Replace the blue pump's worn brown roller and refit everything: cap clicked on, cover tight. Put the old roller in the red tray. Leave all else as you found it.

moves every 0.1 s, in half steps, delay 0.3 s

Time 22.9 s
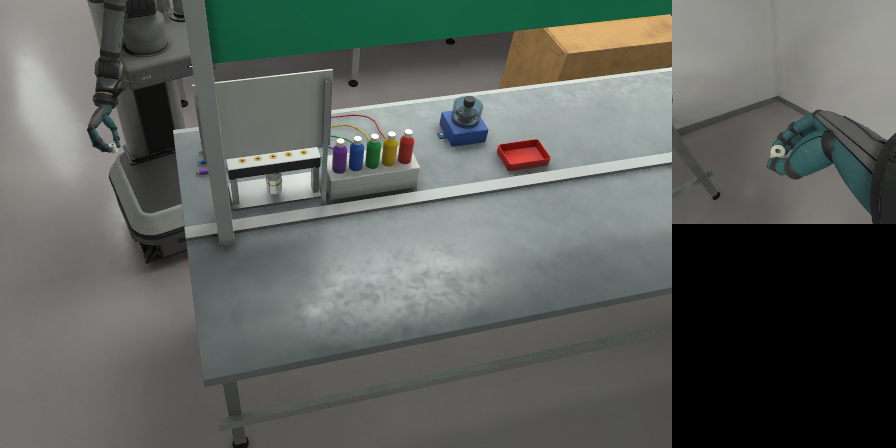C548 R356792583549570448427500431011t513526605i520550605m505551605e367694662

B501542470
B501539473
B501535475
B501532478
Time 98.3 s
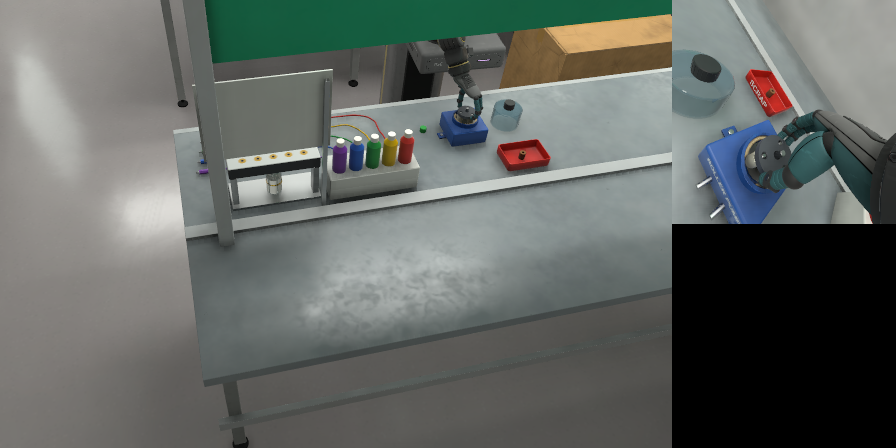C548 R604790629500600500556500417049t513506605i520569606m506568606e570691705

R500474500t500493500i500508500m500509500
R500474500t500495500
R499482498
hold
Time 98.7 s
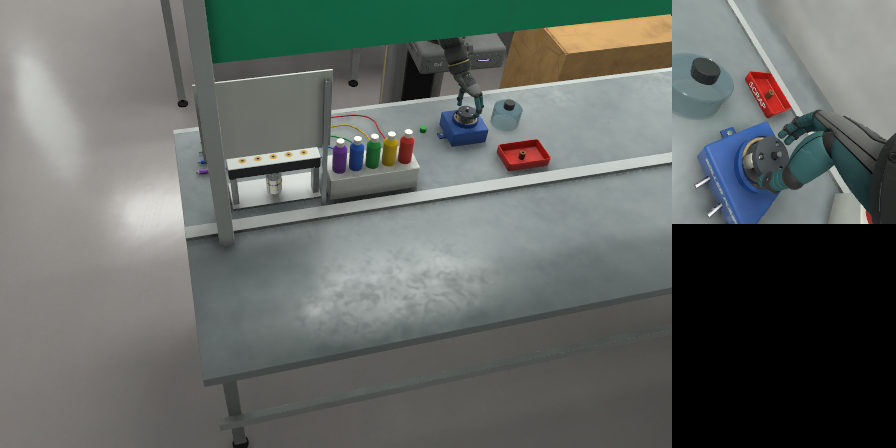C548 R604788629500600500557500418055t513504605i520572606m506572606e571690706

hold
hold
R489486499t500502500i500499500m500498500
R472474500t500508500i500493500m500492500
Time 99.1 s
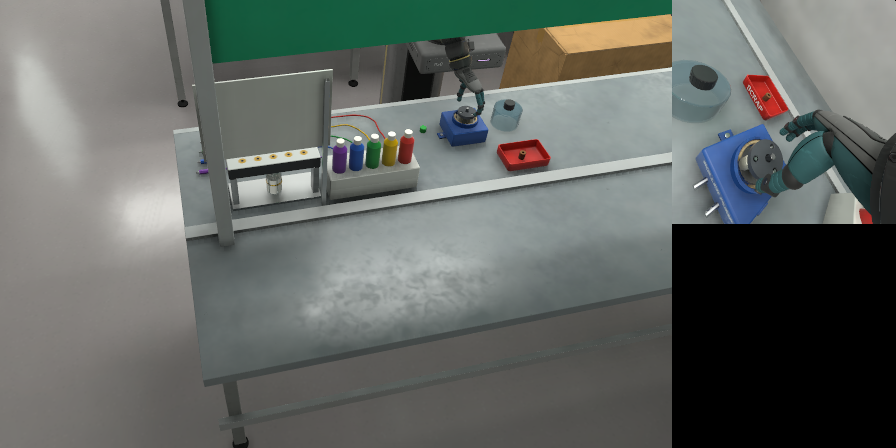C548 R604785629500600500557500418065t513500605i520578606m506579606e572689709

R433472502t500505500i500498500m500496500
R398482504t500505500i500499500
R374510506t500501500i500500499m500498500
R371540505t500504500i500497500m500495500
R398576504t500504500i500496500
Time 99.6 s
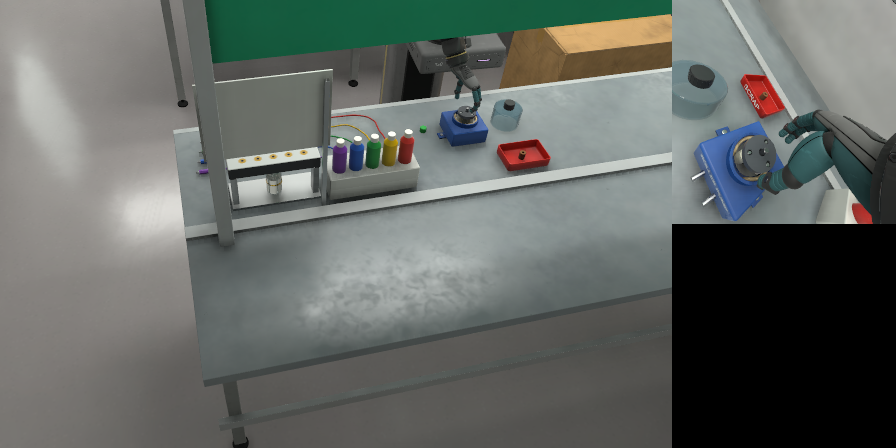C548 R599781630500600500557500418056t513505605i520574606m506573606e572688711

R436600503i500495500
R470596501t500501500i499500500
R487572500t500505500i500498500m500496499
R497540500t500501500i500498500m500499500
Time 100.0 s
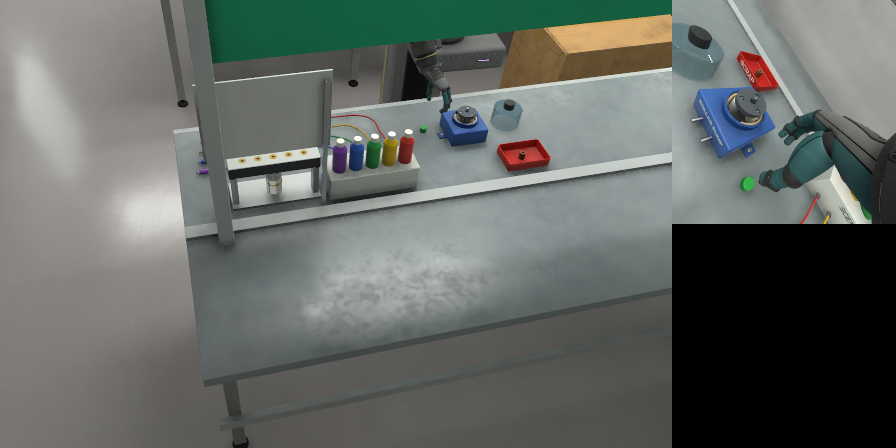C548 R578787631500600500557500418050t513509605i520572606m506570606e560694714

Rt500503500m500498500
Rt500498500m500501500
hold
hold
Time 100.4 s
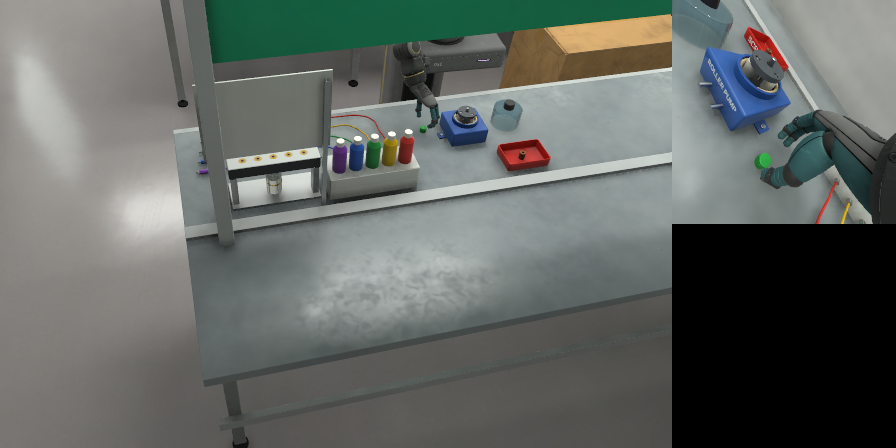C548 R574800631500600500557500418043t513512605i520569605m506567605e552702709

R500514500t500505500i500495500m500495500
R499528498t500505500
R497536500t500505500i500495500m500495500
R497534500t500505500i500495500m500495500
R500524500i500494500m500495500
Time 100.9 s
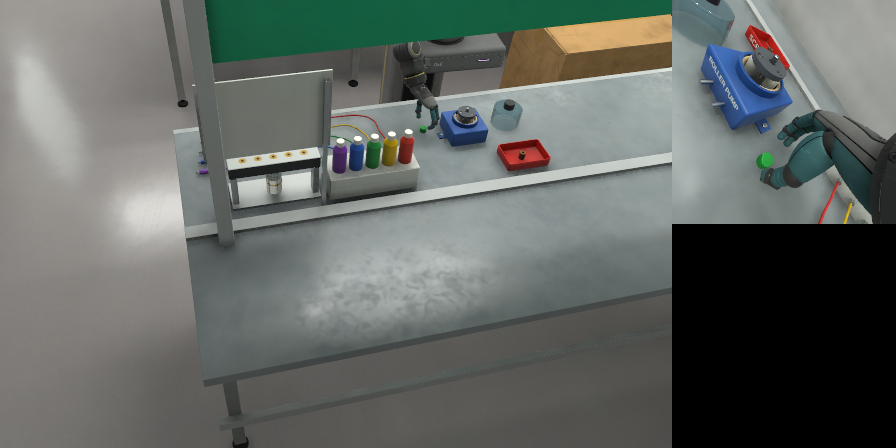C548 R574801631500600500557500418043t513511605i520567605m506567605e552702708

Rt500505500i500494500m500495500
Rt500505500i500494500m500495500
R499500498t500505500i500494500m500495500
Rt500505500i500494500m500495500
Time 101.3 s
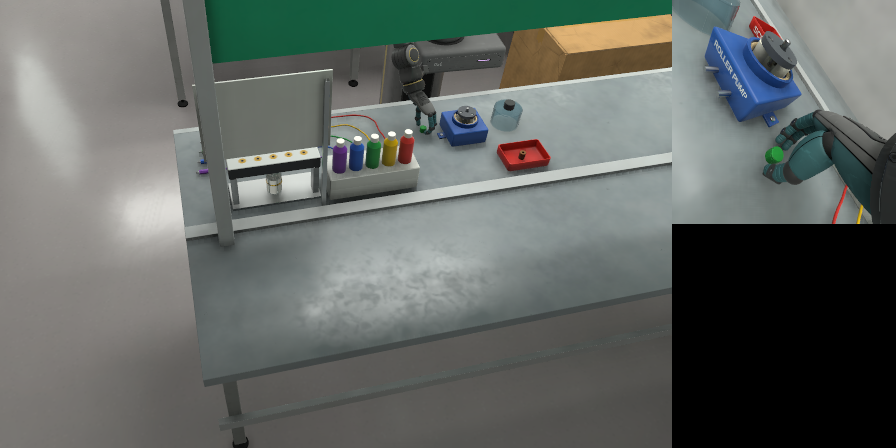C548 R574807631500600500557500418029t513518605i520560606m506560605e549706706

Rt500505500i500494500m500495500
Rt500506500i500494500m500495500
Rt500502499i500498499m500499499
Rt501512496i499494497m499495497
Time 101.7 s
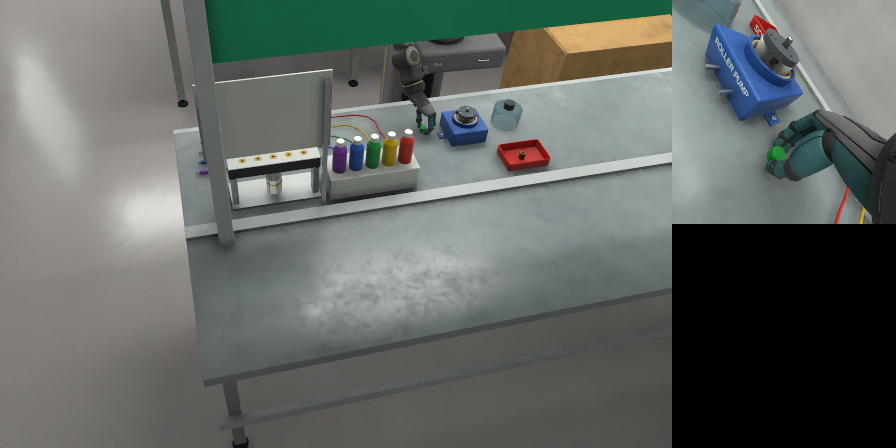C548 R574808631500600500557500418017t513523605i520553606m506553605e549706706

Rt502523491i498490495m499491495
Rt503529487i497486494m499488494
Rt503527488
Rm499487494
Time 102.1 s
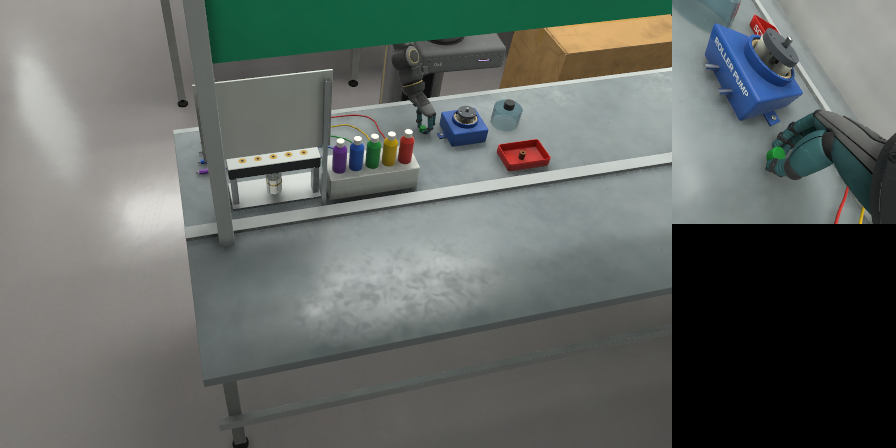C548 R574808631500600500557500418013t513525605i520550605m506551605e549706706

R500496500
R500482500
R500462500
R504430499
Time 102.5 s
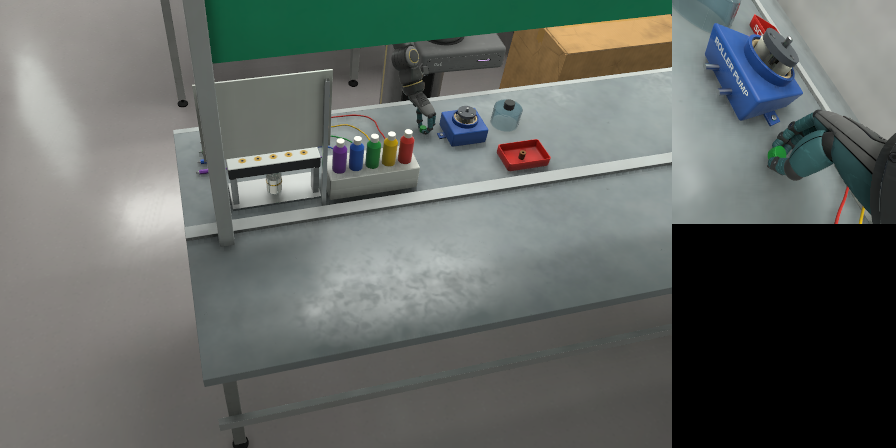C548 R574808631500600500557500418011t513527604i520550605m505551605e549706706

R509402498
R524382498
R547380498
R582404496
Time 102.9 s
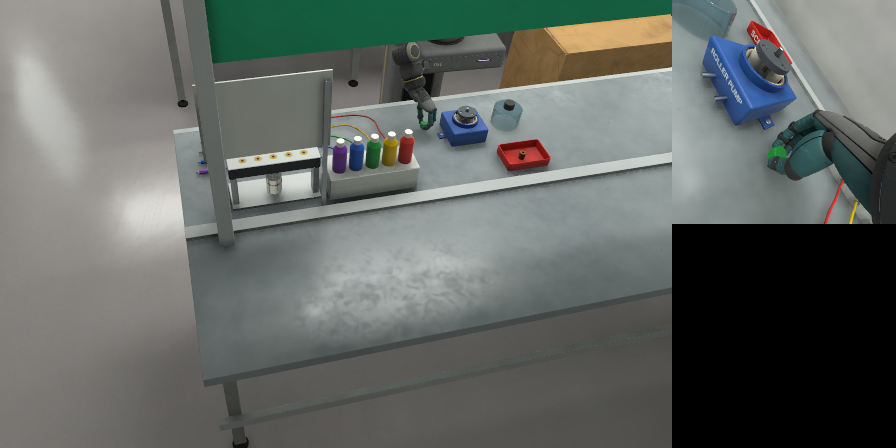C548 R574802631500600500557500418011t513527604i520550605m504551605e552703708

R610438497
R623474497
R617498496
R587516497
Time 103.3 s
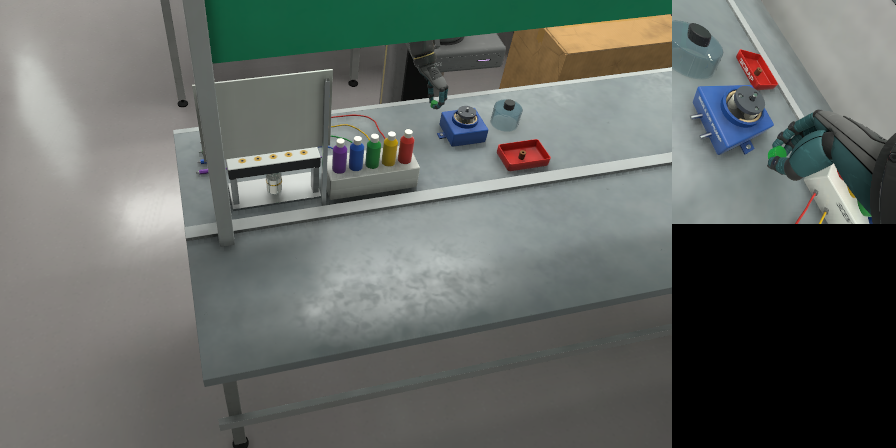C548 R581782630500600500557500418011t513527604i520550605m504551605e564691715

R554524498
R523520497
hold
hold
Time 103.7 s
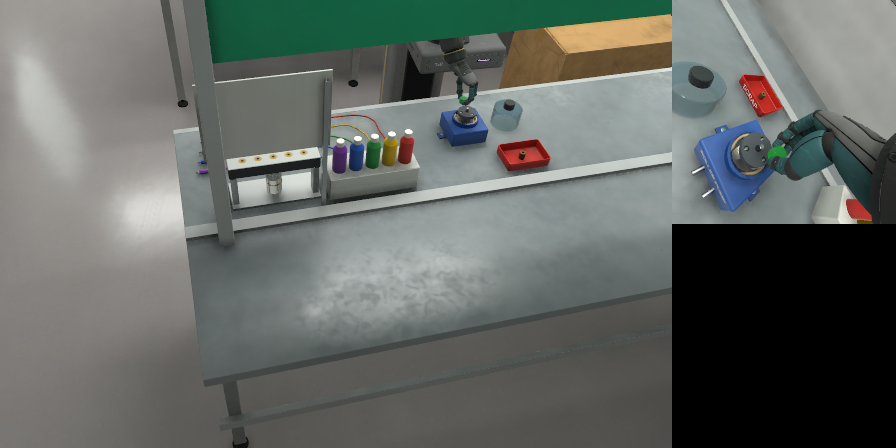C548 R601780630500600500557501418011t513527604i520550605m504551605e573687712

hold
hold
R498504501t502525489i497485494
R498508501
R498512501
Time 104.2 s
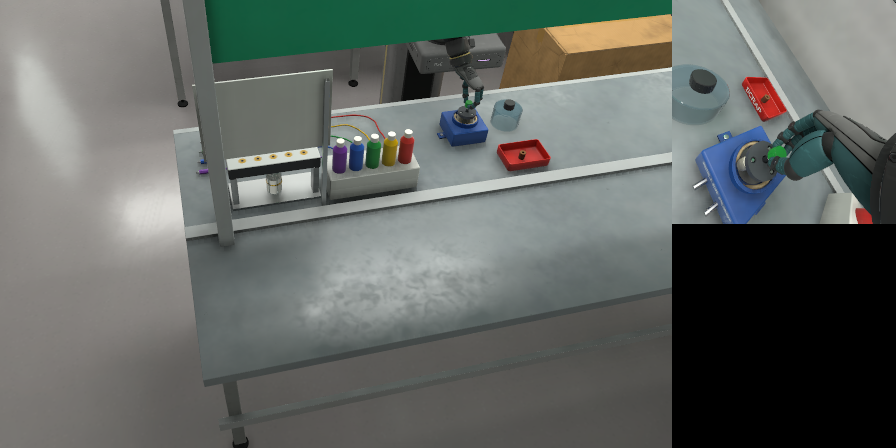C548 R604783630500600500557500418011t513527604i520550605m504551605e573688710

R500512500
R500512500
R500510500
R500512500
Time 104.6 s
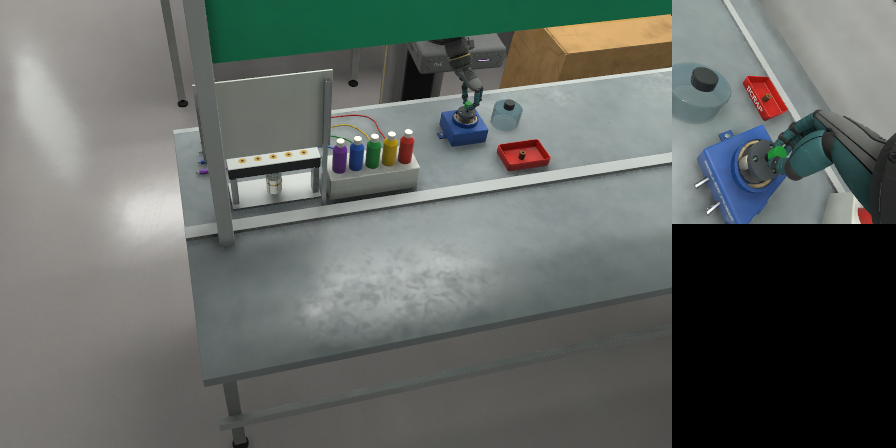C548 R604784630500600500557500418011t513527604i519551605m504551605e572689710

R499512498
R499512498
R499510498
R499510498
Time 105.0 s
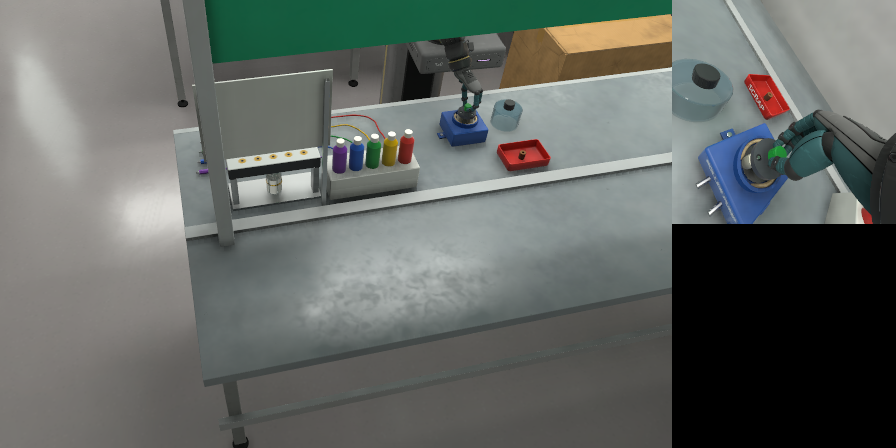C548 R604786630500600500557500418011t513527604i519551605m504551605e571689708

R499514498
hold
hold
hold
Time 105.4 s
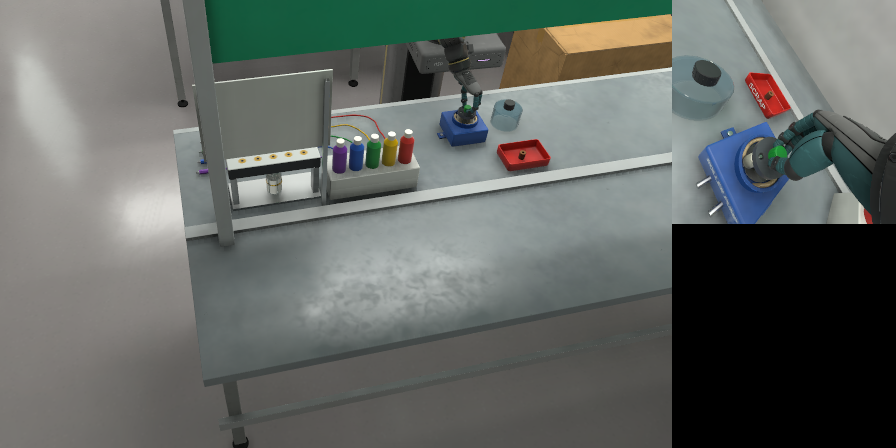C548 R604787630500600500557500418011t513527604i519551605m504551605e571690707

R497500500t501525489
R498492501
R498492501
hold
R499494498
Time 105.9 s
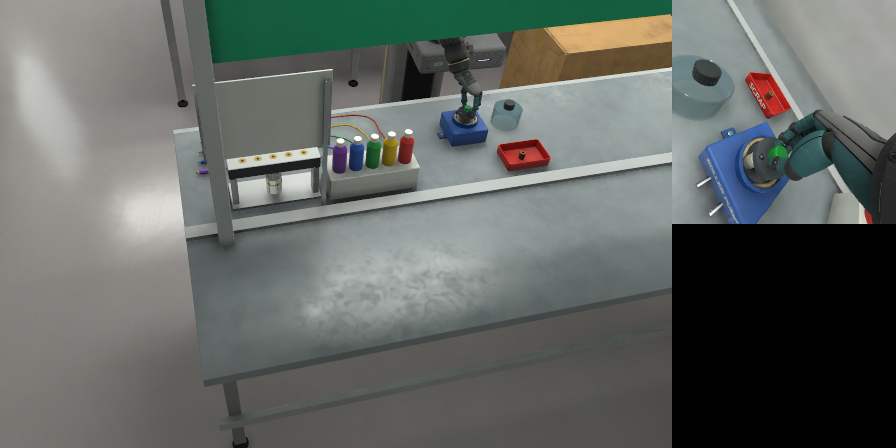C548 R604787630500600500557500418011t513527604i519551605m504550605e570690707

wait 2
R499498498500502500500t500519493i499488496m501490496
R499500498500504500500t500507498i500496499m501497499
R497500500500502500500t500499500i500501500m500501500
R497498500500498500500t500499500m499501500
